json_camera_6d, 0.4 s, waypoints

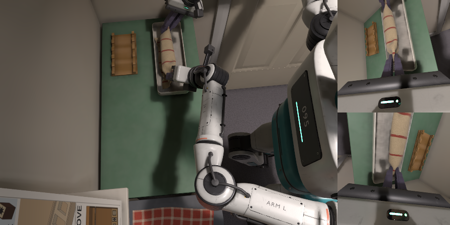R -13 -321 1052, -47 38 80, -88 -11 -47, 9. L 8 -128 969, -46 -12 88, 87 12 47, 7. Base. Camera 1674, -3 -38 -92
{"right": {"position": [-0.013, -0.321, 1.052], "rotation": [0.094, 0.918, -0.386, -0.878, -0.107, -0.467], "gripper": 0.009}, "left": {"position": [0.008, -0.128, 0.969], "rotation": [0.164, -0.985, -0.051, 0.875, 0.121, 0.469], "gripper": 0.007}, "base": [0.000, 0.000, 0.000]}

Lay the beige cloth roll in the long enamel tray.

{"right": {"position": [0.005, -0.316, 1.071], "rotation": [0.094, 0.917, -0.387, -0.878, -0.106, -0.467], "gripper": 0.008}, "left": {"position": [0.026, -0.122, 0.988], "rotation": [0.164, -0.985, -0.050, 0.875, 0.122, 0.469], "gripper": 0.004}, "base": [0.000, 0.000, 0.000]}
